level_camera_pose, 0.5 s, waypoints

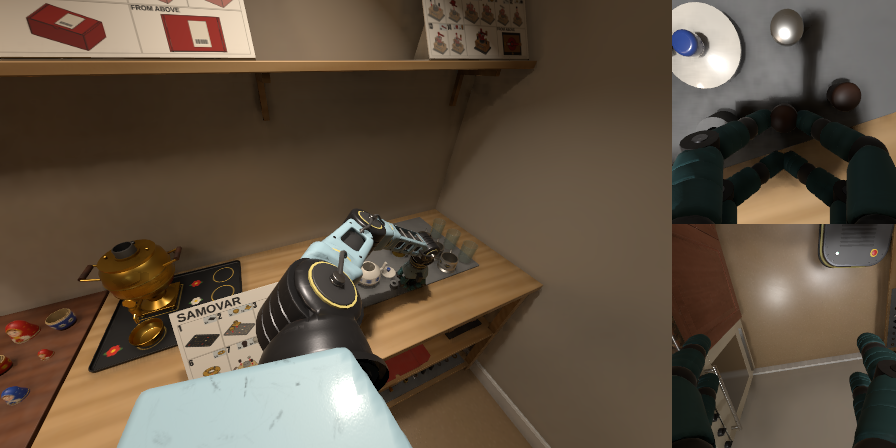R 371 250 -498, 0 100 0, -21 0 98, 112, tips 19 -66 131, 19 66 131, -19 66 131, -19 -66 131. L 278 688 561, 0 99 15, 100 0 2, 15, tips 19 15 130, 19 -16 131, -19 -5 126, -19 5 126. Base. Head 78 36. Camera 1517, 0 59 81, 100 0 0
R593563126500600500479500598112t500500500i500500500m500500500r500500500 L569672390500599515600500502015t500500500i500500500m500500500r500500500 B500500500 E500500

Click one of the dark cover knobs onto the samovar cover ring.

L569664390500599515600500503000t500475488i500539475m500524484r500476484 B501500500
